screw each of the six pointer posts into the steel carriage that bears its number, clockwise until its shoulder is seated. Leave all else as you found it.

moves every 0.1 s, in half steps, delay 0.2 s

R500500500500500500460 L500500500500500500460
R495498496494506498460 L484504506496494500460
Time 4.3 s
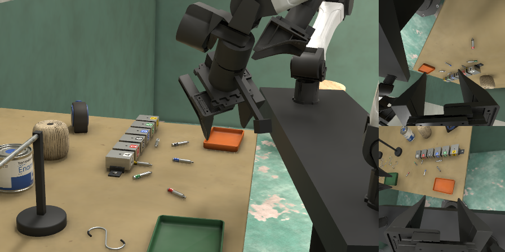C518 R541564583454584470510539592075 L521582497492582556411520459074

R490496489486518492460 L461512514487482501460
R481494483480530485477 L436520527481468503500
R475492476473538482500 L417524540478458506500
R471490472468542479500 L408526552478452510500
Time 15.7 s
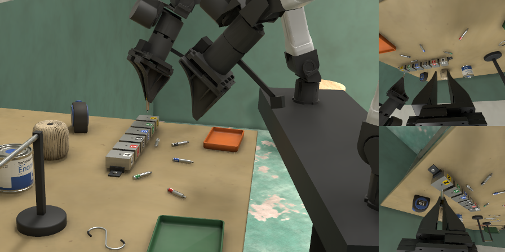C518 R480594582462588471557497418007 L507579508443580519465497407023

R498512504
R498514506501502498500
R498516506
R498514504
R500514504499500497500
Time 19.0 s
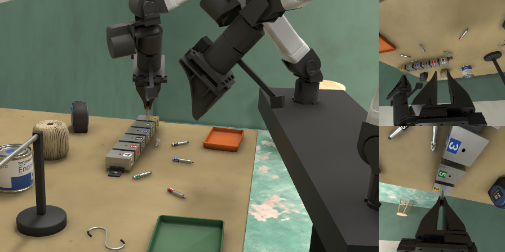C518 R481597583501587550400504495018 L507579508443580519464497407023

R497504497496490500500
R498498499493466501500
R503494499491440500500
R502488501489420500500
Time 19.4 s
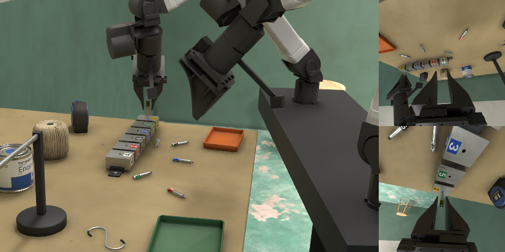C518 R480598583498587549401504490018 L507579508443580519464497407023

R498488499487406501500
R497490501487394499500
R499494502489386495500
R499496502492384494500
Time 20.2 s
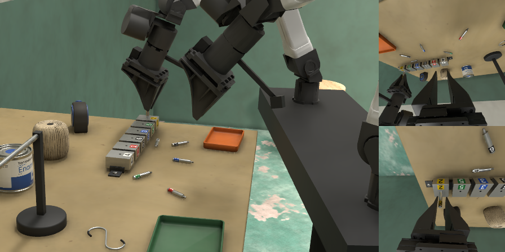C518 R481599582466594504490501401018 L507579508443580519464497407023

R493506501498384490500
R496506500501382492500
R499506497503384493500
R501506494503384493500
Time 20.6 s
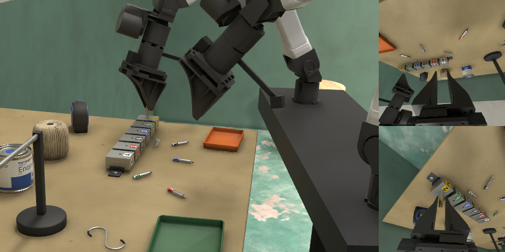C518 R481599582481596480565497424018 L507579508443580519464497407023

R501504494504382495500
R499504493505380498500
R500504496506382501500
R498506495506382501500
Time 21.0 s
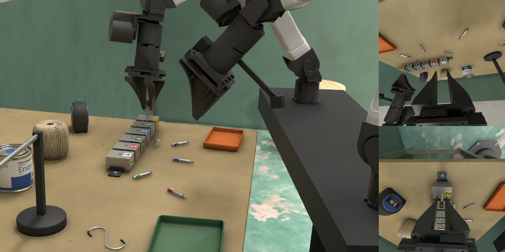C518 R481599583502597477600496494018 L507579508443580519464497407023

R500506496504406500500
R500506496502448501500
hold
hold
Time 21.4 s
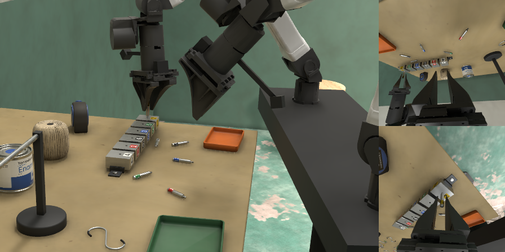C518 R481599582515598487580496559018 L507579508443580519464497407023

hold
R503502503503548499482
R501498507503598499500
R500498504504626502500
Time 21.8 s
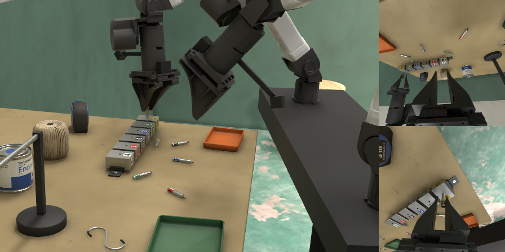C518 R480599582514598486580497559018 L507579508443580519464497407023

R497496501506628502500
R497496503504630502500
R497496501503628503500
R497496501504630502500
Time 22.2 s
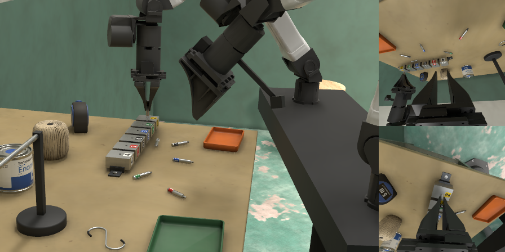C518 R480599583499599484595496470007 L507579508443580519464497407023

R497496501504628502500
R497496501504626502500
R497496501506626502500
R499496502506626502500
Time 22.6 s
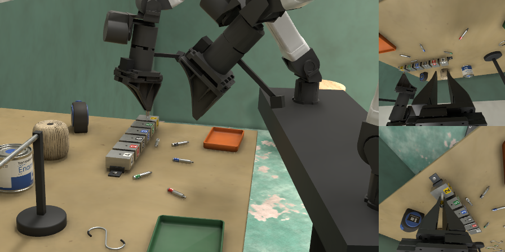C518 R480599583489599492546498411007 L507579508443580519464497407023

R501496503506630501500
R503496503504630500500
R503496503506626501500
R504496502506626501500
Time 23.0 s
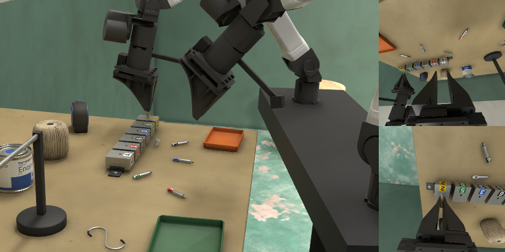C518 R480599583488599507462502408007 L507579508443580519464497407023

R504496502506628501500
R503496497506626501500
R505496493504610500511
R498496499502528501500
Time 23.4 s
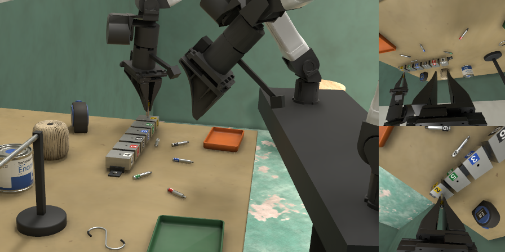C518 R481599583499599517405504470007 L507579508443580519464497407023

R495496502499440502500
R495496496495386502500
R496496489492370503500
R497496492494368504500
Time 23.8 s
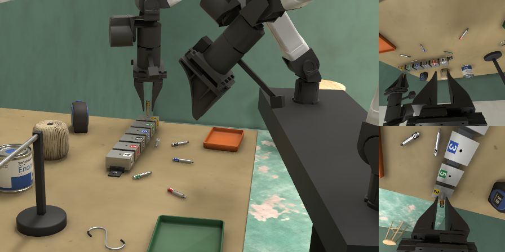C518 R481599583498599516407504464018 L507579508443580519464497407023

R498498495495372502500
R500498496495372502500
R500496496495370502500
R502498496496370500500
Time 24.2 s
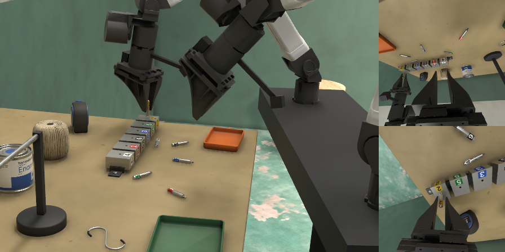C518 R480599582488599507459501409018 L507579508443580519464497407023

R506498496496372498500
R506498496494374499500
R502498496492372499500
R502498496494374499500
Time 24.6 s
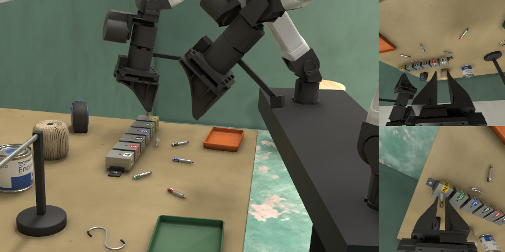C518 R481599582490599491554498416018 L507579508443580519464497407023

R502498496494372499500
R500498496491370500500
R500498496491374500500
R499498502493374501500
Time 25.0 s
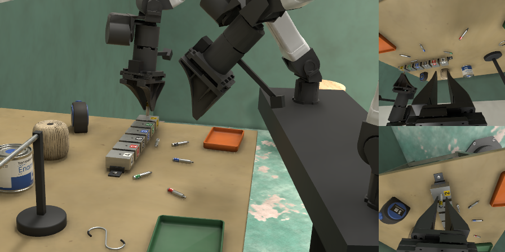C518 R481599583501599484597495477018 L507579508443580519464497407023

R498498506496392500482
R498498495497470501500
R497498488501560503500
R496498498504614502500
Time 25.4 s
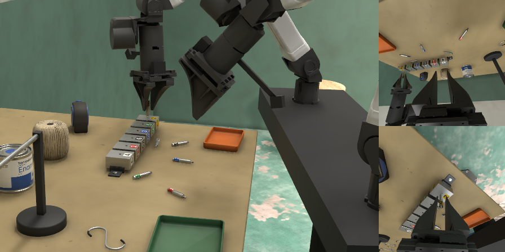C518 R481599583513598485586496551007 L507579508443580519464497407023

R494498504506628502500
R495498502506628502500
R496496500504628502500
R496496500503628503500
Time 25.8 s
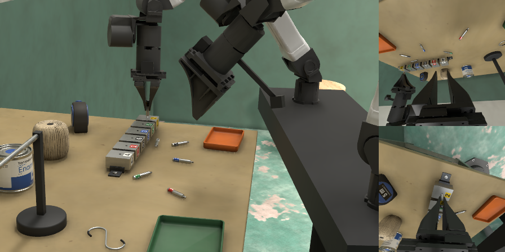C518 R480599583499599484595496469007 L507579508443580519464497407023

R496496500506626502500
R496496500506626502500
R496496500504628502500
R497496501506630502500
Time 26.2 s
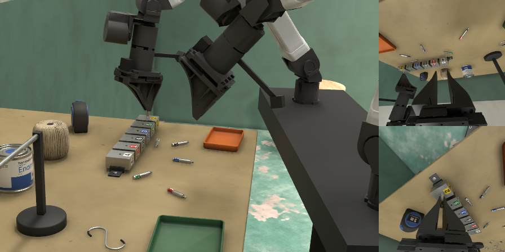C518 R480599583488599494538499407007 L507579508443580519464497407023

R501496503506628501500
R501496503506628501500
R503496503506628501500
R503496503506628501500
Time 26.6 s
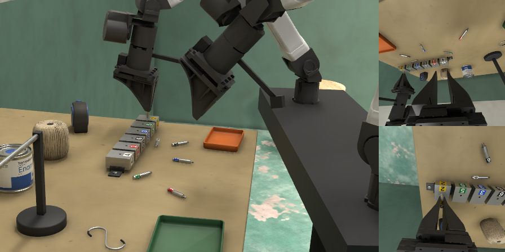C518 R480599583489599508452502412007 L507579508443580519464497407023

R503496503506626501500
R505496498506628501500
R504496495504608500511
R499496502502530501500
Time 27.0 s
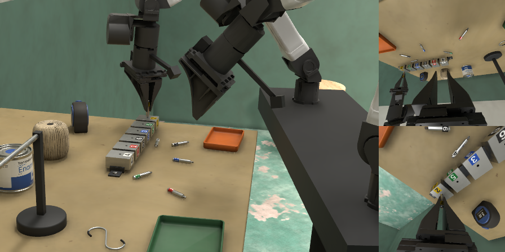C518 R481599583499599516405504470007 L507579508443580519464497407023

R496496505499440502500
R494496498497386503500
R498496490495372502500
R497496492495370502500
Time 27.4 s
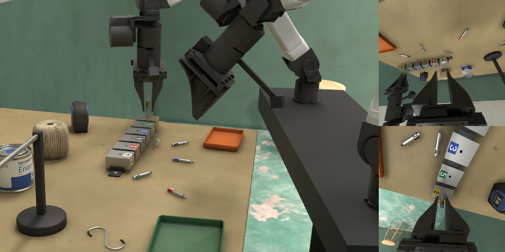C518 R481599583499599517404504473018 L507579508443580519464497407023

R498496495495370502500
R498496495495370502500
R498498495493372501500
R502498496494372499500
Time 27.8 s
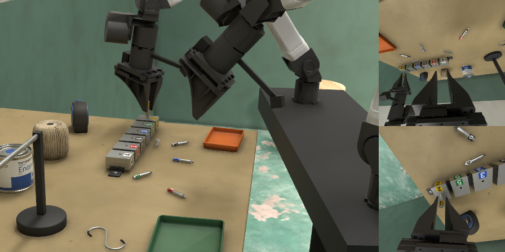C518 R480599582487599505470501404018 L507579508443580519464497407023

R503498497494372499500
R503498497494372499500
R502498494494372499500
R502498494493372501500
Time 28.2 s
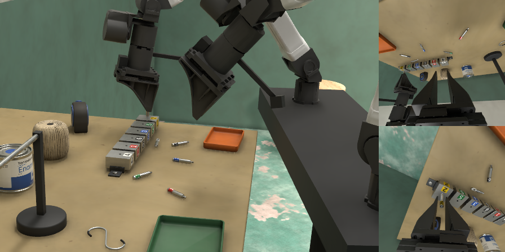C518 R481599582489599492545498411018 L507579508443580519464497407023

R501498494493374501500
R502496496493372501500
R505496498494372499500
R503496503494372499500
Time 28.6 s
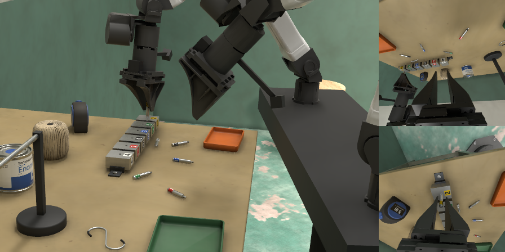C518 R481599582500599483597496476018 L507579508443580519464497407023

R501494507494384499500
R503494503496422498500
hold
hold
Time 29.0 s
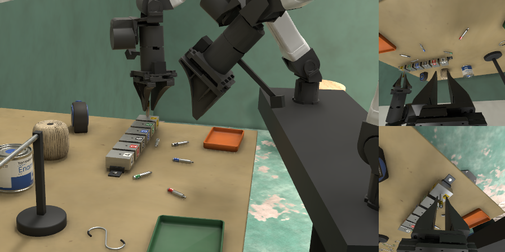C518 R481599583515598486583495555018 L507579508443580519464497407023

hold
R493496497501548503482
R491496490503596503500
R494496499506626502500
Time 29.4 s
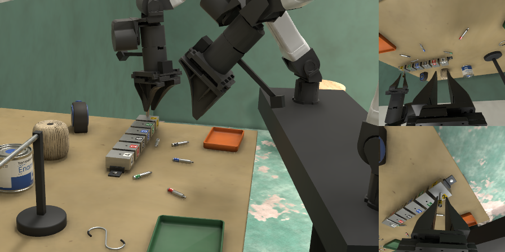C518 R482599583516598487581495559016 L507579508443580519464497407023

R492496508506630502500
R495496507506630501500
R496496505506628501500
R496496505506628502500
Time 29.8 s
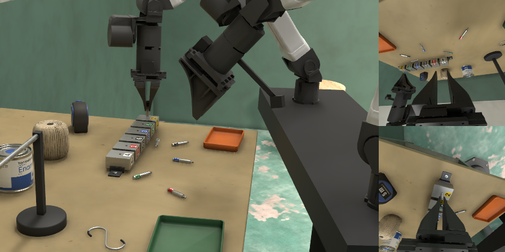C518 R480599583500598483598496480007 L507579508443580519464497407023

R497496503506630502500
R497496503504628502500
R499496502504628502500
R501496503504626500500
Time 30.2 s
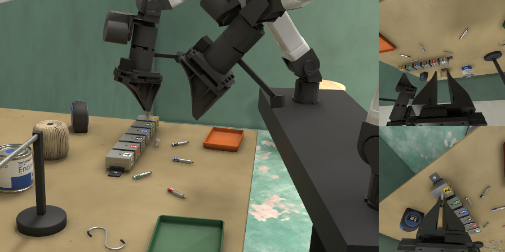C518 R480599583488599492546498411007 L507579508443580519464497407023

R505496504505626498500
R506496502505628498500
R506494502507626499500
R506494502506630501500
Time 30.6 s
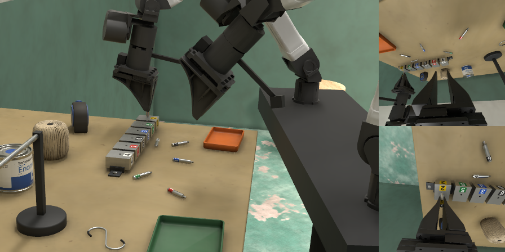C518 R480599583488599507462501407007 L507579508443580519464497407023

R504494500504626500500
R506494496504626500500
R506494492504610500511
R501494498502530501500
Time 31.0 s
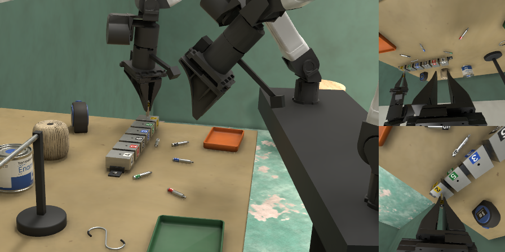C518 R480599583499599517405504470007 L507579508443580519464497407023

R494494499497440503500
R493496495494386504500
R497496488492370503500
R500496491495372502500
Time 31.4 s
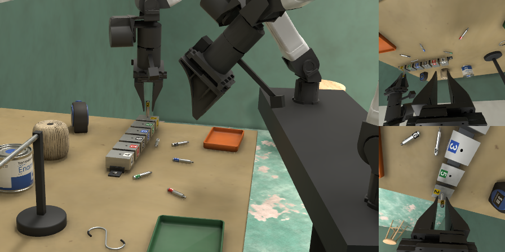C518 R480599583497599516408503462018 L507579508443580519464497407023

R501494494496372500500
R500494496495370502500
R500494496495374502500
R500496496493374501500
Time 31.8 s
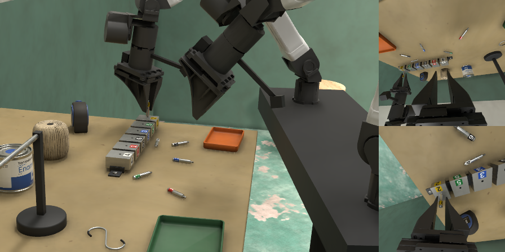C518 R481599582488599507460502408018 L507579508443580519464497407023

R504496495494370499500
R502498494494372499500
R502498496493372501500
R500498496493372501500
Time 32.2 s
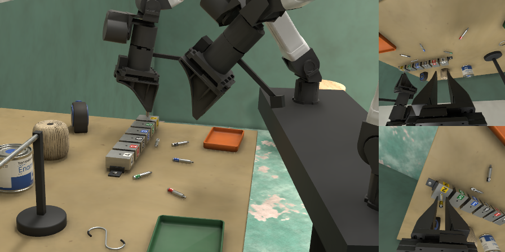C518 R481599582489599492544498410018 L507579508443580519464497407023

R500498496493372501500
R504496495494372499500
R503496497494372499500
R499496502494376499500
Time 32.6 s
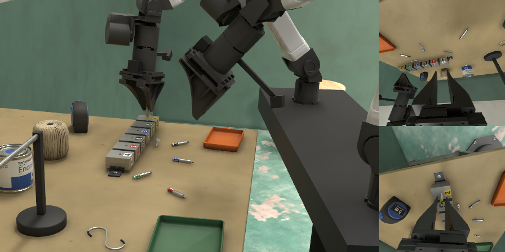C518 R481599582501599483597495477018 L507579508443580519464497407023

R496496505494390499482
R496496494497472501500
R496498489501562503500
R494498499504616502500
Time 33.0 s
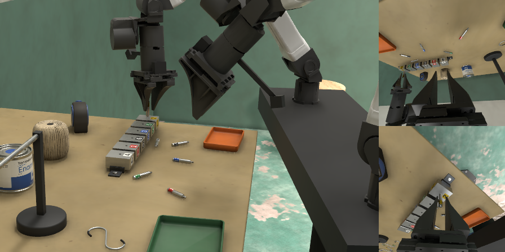C518 R481599582513598485587496549007 L507579508443580519464497407023

R493498506506628502500
R495498502506628502500
R495498502504628502500
R495498502504630502500
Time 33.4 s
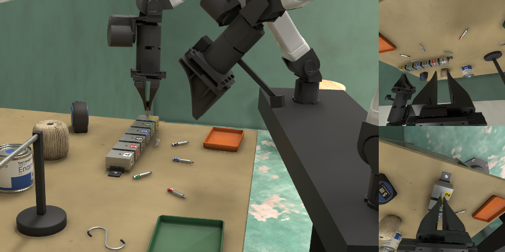C518 R480599583501599484598496480007 L507579508443580519464497407023

R497498503504628502500
R497498503506626502500
R497498503506628502500
R499498502506630501500
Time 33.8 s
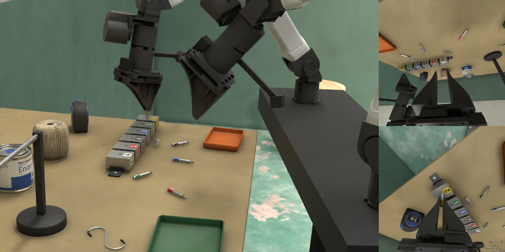C518 R480599583488599494537499407007 L507579508443580519464497407023

R501498503504630500500
R504498502506628501500
R504498502506626501500
R503498503506628501500
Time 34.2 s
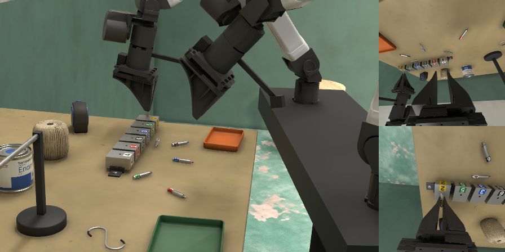C518 R480599583488599506462501408007 L507579508443580519464497407023

R504498502506628501500
R506498496506628501500
R506496492504610500511
R501498498502530501500
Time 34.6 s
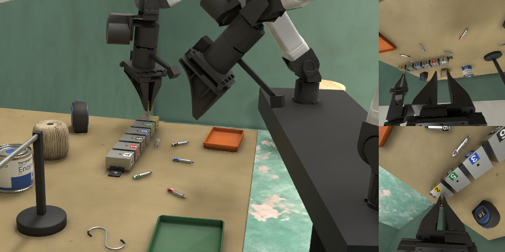C518 R480599583499599517405504470007 L507579508443580519464497407023

R495496502499438502500
R495496496495384502500
R497496488493370501500
R498496490492372503500
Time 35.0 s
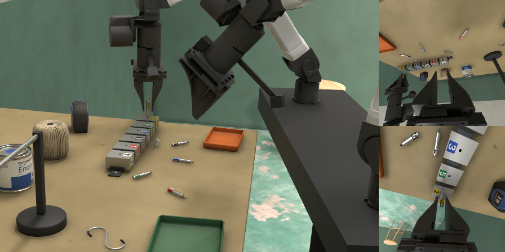C518 R481599583500599517404504474018 L507579508443580519464497407023

R497496492494370504500
R498496495495372502500
R500496496495372502500
R502496496496372500500
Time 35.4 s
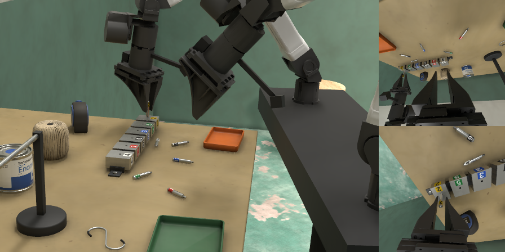C518 R480599582487599505470501405018 L507579508443580519464497407023

R502496496494372499500
R502496496494372499500
R500496496493370501500
R498498495493374501500
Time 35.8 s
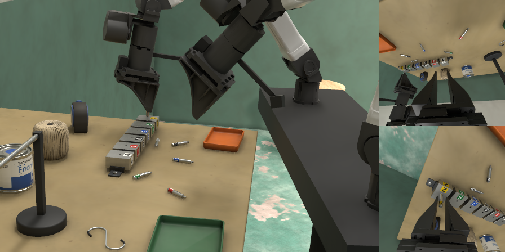C518 R481599582490599493545498411018 L507579508443580519464497407023

R500498496491374500500
R502496496492374499500
R502496496491372500500
R499496502493374501500
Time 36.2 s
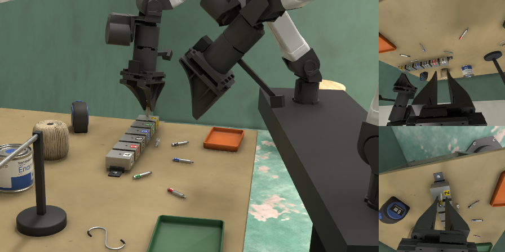C518 R481599582501599483597495477018 L507579508443580519464497407023

R498496506495382502500
R501496503496422500500
R501496503498466499500
hold
